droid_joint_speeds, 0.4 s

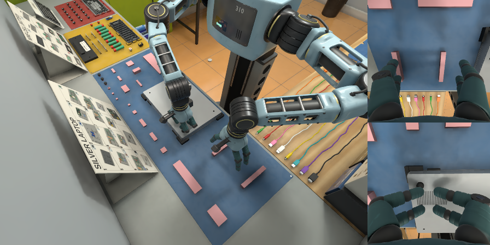R joints 85 -8 -102 64 -86 78 -17, 440 108 54, -7 0 -100, -3 -100 0, 14, tips 19 -15 109, 19 15 109, -19 15 109, -19 -14 109. L joints 107 77 -116 119 -91 80 -51, 405 324 110, 1 0 -100, -4 -100 0, 112, tips 19 66 131, 19 -66 131, -19 -66 131, -19 66 131. Torso joints 686. Base. Camera 703 467 750, -33 -44 -84, -78 62 -2

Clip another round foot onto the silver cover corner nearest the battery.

[0.10, 0.81, -0.08, 0.62, -0.02, -0.08, -0.21, 0.87, 0.000, 0.000, 0.000, 0.000, 0.000, 0.000, 0.000, 0.000, 0.000, 0.000, 0.000, 0.000, -0.02, 0.00, -0.01, 0.00, -0.02, -0.03, 0.00, 0.00, 0.000, 0.000, 0.000, 0.000, 0.000, 0.000, 0.000, 0.000, 0.000, 0.000, 0.000, 0.000, 0.010, 0.000, 0.000, 0.000]
